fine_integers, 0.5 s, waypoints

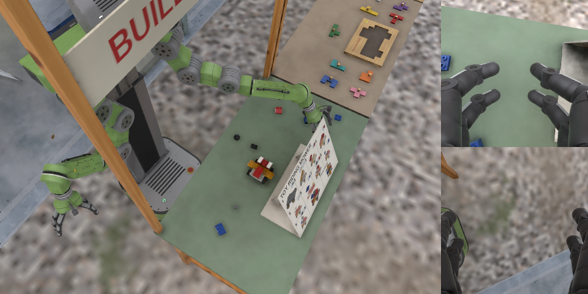R 157 -507 141, 20 -28 -94, -20 -95 24, 126, tips 18 -74 147, 18 74 147, -18 74 147, -18 -74 147. L 727 496 87, 64 18 -75, 27 -96 0, 34, tips 18 25 147, 18 -25 147, -18 -25 146, -18 25 147. Base. Camera 830 -456 1387, -29 39 -87, 80 60 0
15700,-50710,14058,28466,-2587,3323,12610,1842,-7384,14667,1842,7367,14673,-1842,7366,14673,-1842,-7366,14673,72722,49608,8684,-28276,-3807,-10639,3388,1843,2485,14691,1842,-2504,14666,-1842,-2515,14647,-1842,2506,14666,0,0,0

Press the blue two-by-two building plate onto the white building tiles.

15860,-49919,14492,28399,-2568,3302,12610,1842,-7381,14669,1842,7362,14674,-1842,7362,14675,-1842,-7362,14674,72850,50373,8078,-28356,-3854,-10618,3269,1843,2486,14689,1842,-2470,14662,-1842,-2521,14643,-1842,2523,14660,2086,11488,11
